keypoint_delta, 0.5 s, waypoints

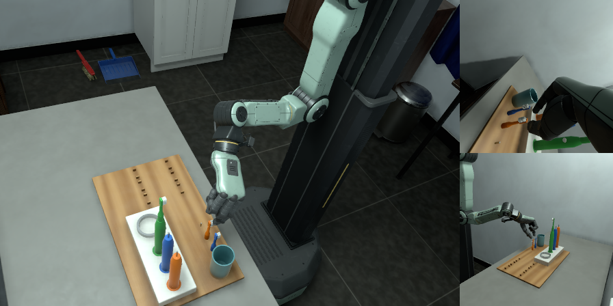R 91 871 564, -34 88 -33, 38 -19 -90, 8, tips 19 37 149, 21 76 151, 8 52 89, -13 48 79. Camera 1836, 11 74 66, 99 -15 0

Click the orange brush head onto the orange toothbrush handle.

R496524497498501506502500498t501501500i500498500m500500499r500500500
